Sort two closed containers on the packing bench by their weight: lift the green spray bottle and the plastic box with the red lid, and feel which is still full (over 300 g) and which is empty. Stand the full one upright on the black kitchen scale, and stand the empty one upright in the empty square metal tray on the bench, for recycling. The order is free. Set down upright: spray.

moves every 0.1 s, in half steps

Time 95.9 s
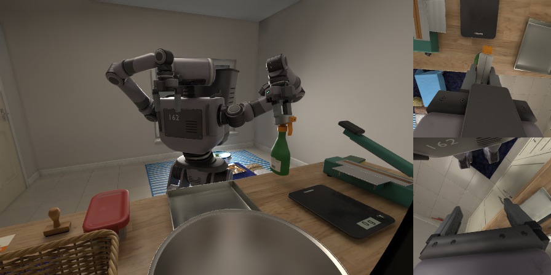C514 R456524459500600500592500461094e393482491 L569532421509595471404500471028e603506491

L500482500e492480512
Le493484510
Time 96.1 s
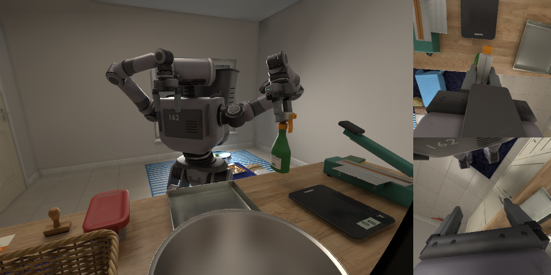C514 R456524459500600500592500461094e393482491 L569529421509595471404500471028e602503492

hold
hold
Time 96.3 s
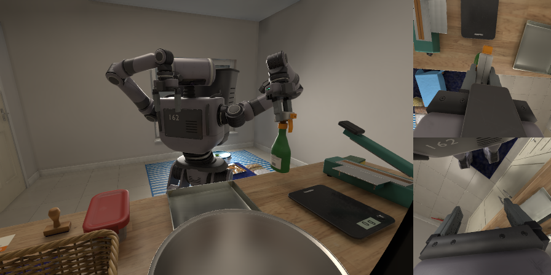C514 R456524459500600500592500461094e393482491 L569529421509595471404500471028e602502492

hold
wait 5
R498508487495512494500 L509496484500498500500
